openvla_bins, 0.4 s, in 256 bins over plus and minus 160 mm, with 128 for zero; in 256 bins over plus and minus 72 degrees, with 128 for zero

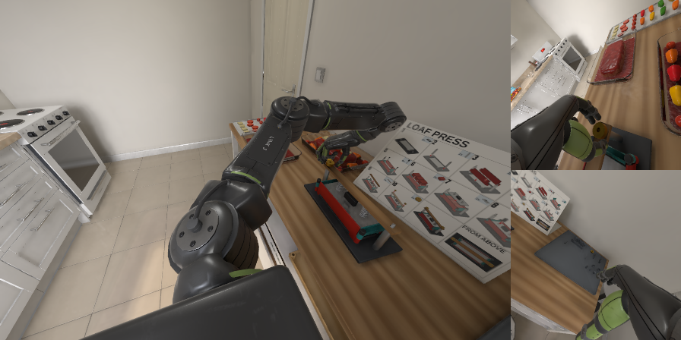R 339 271 -136, 0 80 60, 94 -20 26, 96, tips 15 -12 123, 21 106 124, 4 106 125, -12 107 122, -28 104 102. L 284 -32 643, 0 79 61, 86 31 -40, 36, tips 16 -21 125, 23 -73 125, 7 -72 125, -10 -40 66, -22 -39 60. Base. Head 71 37. Camera 499, 0 -80 -61

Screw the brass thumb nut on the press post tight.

128 128 128 128 128 128 255 128 128 128 128 128 128 128 128 128 128 128 128 128 128 128 127 128 128 128 126 127 96 128 128 128 128 128 128 128 128 128 128 128 128 128 128 128 128 128 128 128 128
